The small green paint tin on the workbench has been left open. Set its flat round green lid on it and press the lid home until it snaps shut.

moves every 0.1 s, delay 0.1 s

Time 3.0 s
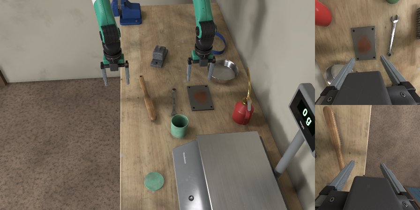C549 R459722475500600500400500491080e445617516 L547722482500600500400500491080e539612519

hold
B502499499
B508497497
B517495493
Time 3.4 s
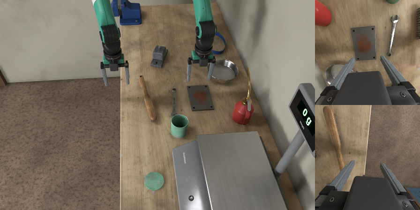C549 R458722475500600500400500492080e444617515 L547722482500600500400500492080e539612517

B526492489
B534488485
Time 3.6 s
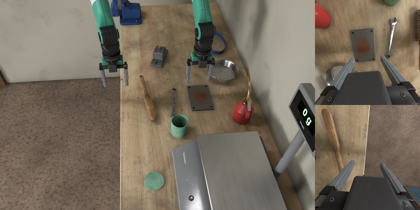C549 R457722471500600500400500493080e442617511 L545722477500600500400500493080e537612511

B541485482
B548483479
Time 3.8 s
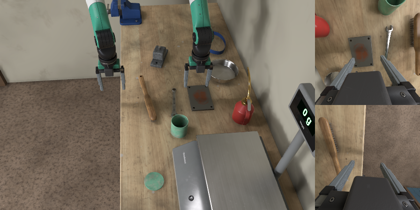C549 R452722464500600500400500495080e439617503 L541722468500600500400500495080e533612502

B554481477
B559479474
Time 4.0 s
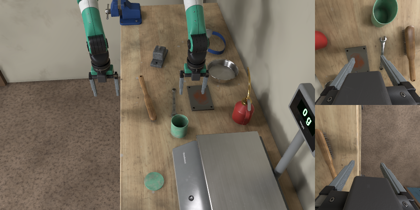C549 R446722454500600500400500498080e434617493 L535722455500600500400500498080e528612489

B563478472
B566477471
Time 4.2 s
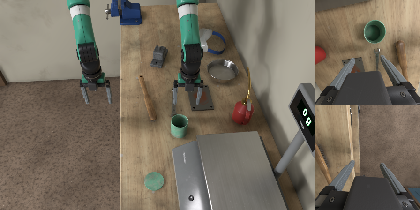C549 R438722442500600500400500502080e427617482 L527722440500600500400500502080e521612474

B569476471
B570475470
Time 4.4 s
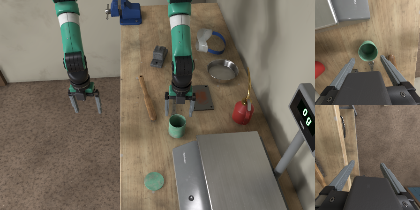C549 R430722430500600500400500506080e420617469 L518722424500600500400500506080e513612457

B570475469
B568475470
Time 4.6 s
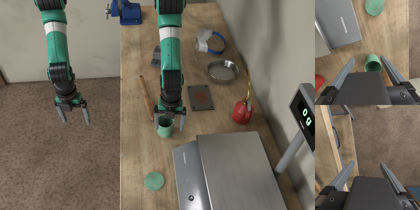C549 R420722417500600500401500510080e411617457 L508722407500600500401500510080e504612441

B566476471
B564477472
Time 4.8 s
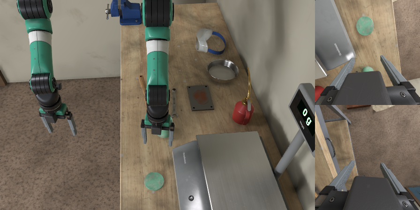C549 R409722405500600500401500515080e403617446 L497722392500600500401500515080e495612426

B560479474
B554481476
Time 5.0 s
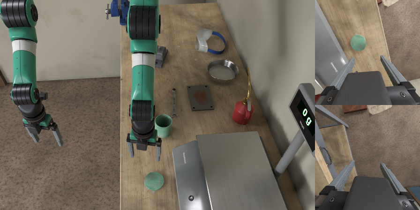C549 R399722395500600500402500519080e395617436 L486722377500600500402500519080e486612412

B548483479
B542485482
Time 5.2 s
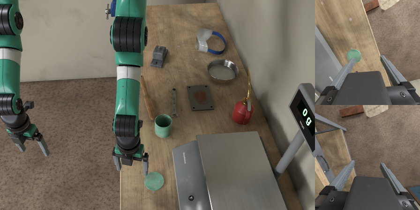C549 R390722386500600500402500522080e388617428 L476722366500600500402500522080e478612401

B534488485
B526491489
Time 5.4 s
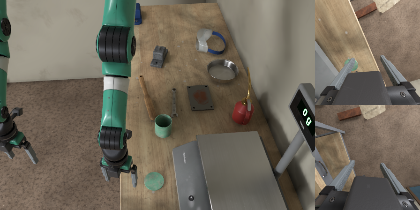C549 R383722379500600500403500524080e382617422 L469722357500600500403500524080e472612393

B518494492
B510497496
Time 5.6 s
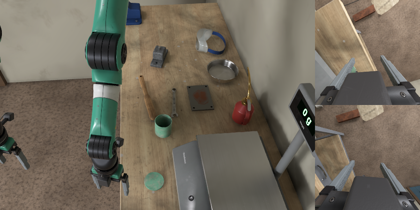C549 R379722376500600500403500526080e379617419 L465722353500600500403500526080e469612389

hold
hold
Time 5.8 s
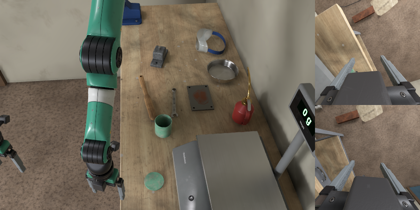C549 R378722375500600500404500526080e379617418 L463722351500600500404500526080e468612388

hold
hold
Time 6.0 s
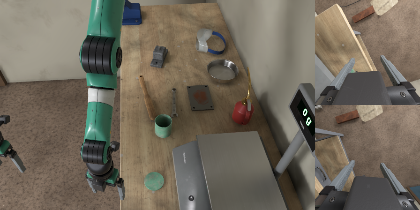C549 R378722375500600500403500526080e379617418 L463722351500600500403500526080e468612388

L501501500
L506507500498497500500
L512515500496495500500e508523519
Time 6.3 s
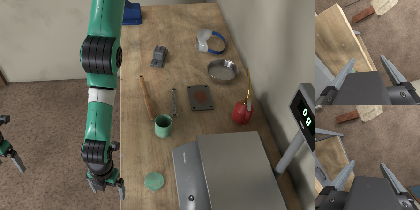C549 R378722375500600500403500526080e379617418 L463722351500600500403500526080e469613389

L522523503492491499500e514542540
L531528508489488499500e518551555
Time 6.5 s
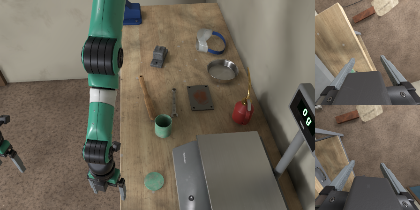C549 R378722375500600500403500526080e379617418 L465724351500600498403501523080e470618393

L539529514486485499500
L544525520485483499500
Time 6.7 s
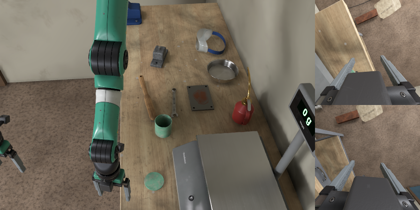C549 R378722375500600500403500526080e379617418 L470729352501600493401502517080e474626402

L546520525483482499500
L547515530483481499500
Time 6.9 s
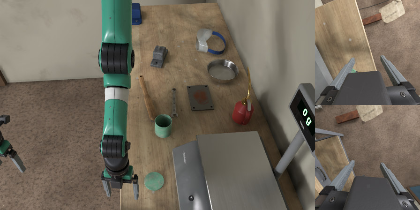C549 R378722375500600500403500526080e379617418 L477733355502599485400503508080e477633413

L547511532482481499500
L546507533482481499500
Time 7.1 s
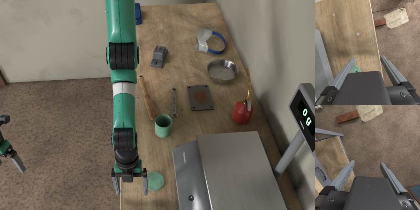C549 R378722375500600500403500526080e379617418 L484735360504597476400504497080e479637424

L542506530482482499500
L534505526484484500500
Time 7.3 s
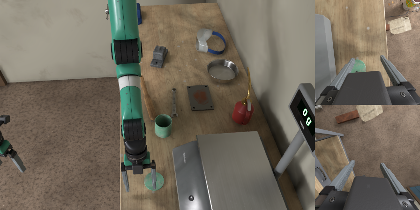C549 R378722375500600500403500526080e379617418 L491736365507594468401503487080e479640433

L526505519487487500500
L517504511491490500500
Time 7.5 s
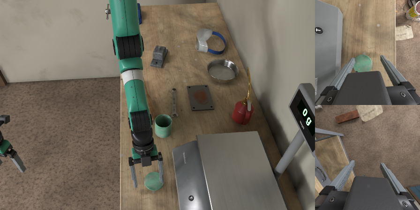C549 R378722375500600500404500526080e379617418 L497737369510591460402501478080e479641439

L510503505494493499500
hold
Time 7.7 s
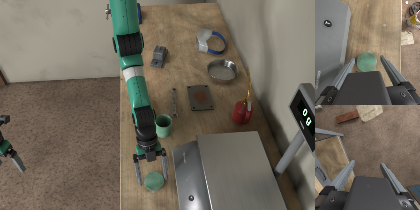C549 R378722375500600500404500526080e379617418 L499738371512589457404500473080e479641440

hold
L500500500499500500500
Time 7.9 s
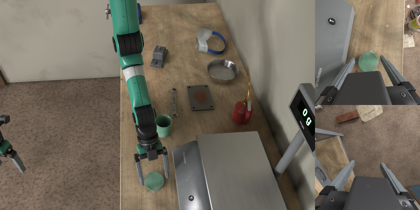C549 R378722375500600500404500526080e379617418 L500738371514588455404500471080e479641440

hold
hold
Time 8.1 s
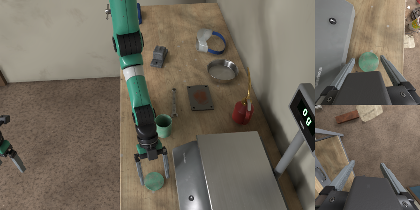C549 R378722375500600500404500526080e379617418 L500738371514588455404500471080e479641440

hold
hold
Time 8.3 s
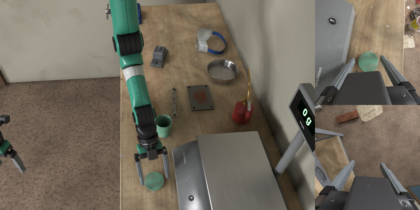C549 R378722375500600500404500526080e379617418 L500738371514588455404500471080e479641440

L500505500
L500510500
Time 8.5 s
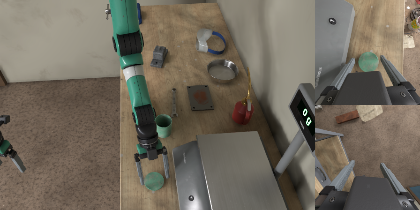C549 R378722375500600500404500526080e379617418 L500739371514588455404500471080e479641440

L499513500
L499512500
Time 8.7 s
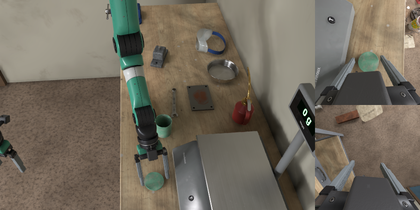C549 R378722375500600500404500526080e379617418 L500741371514588455404500471080e479640438

L499509500
L500507500
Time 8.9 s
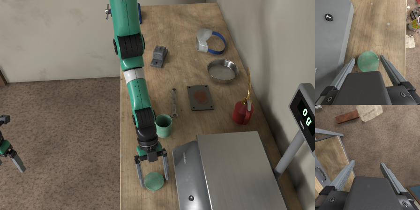C549 R378722375500600500404500526080e379617418 L500742371514588455404500471080e480640436

hold
hold
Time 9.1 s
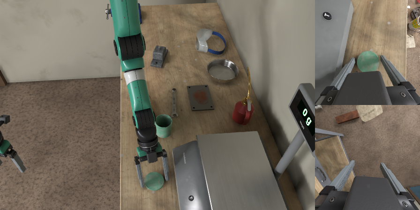C549 R378722375500600500404500526080e379617418 L500743371514588455404500471080e481640434

hold
L500500501501500500460
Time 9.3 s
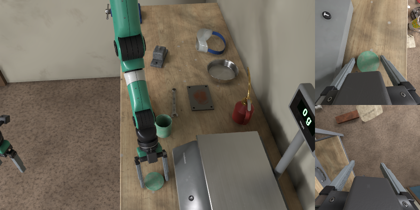C549 R378722375500600500404500526080e379617418 L500743371514588455404500471080e481640434

L500500500501500500460
L500500500500500500460
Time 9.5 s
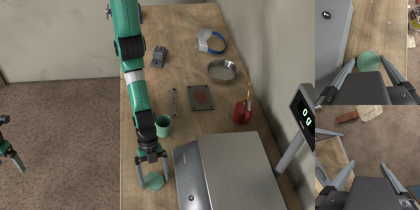C549 R378722375500600500404500526080e379617418 L500743371514588455404500471070e481640434

L500500500500500500460
L500500500500500500490
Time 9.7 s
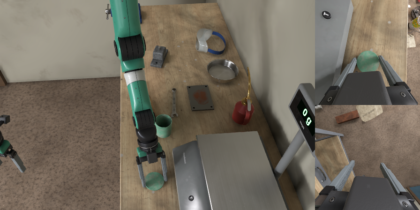C549 R378722375500600500404500526080e379617418 L500743371514588455404500471069e481640434

L500500500500500500490
L500500500500500500490
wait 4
L500491502500498500500
L501481505500496500500
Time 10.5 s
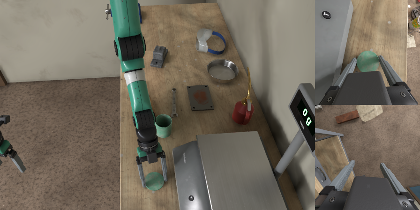C549 R378722375500600500404500526080e379617418 L500743371514588455404500471069e480640435

L503469516500491500500
L506461528500485500500
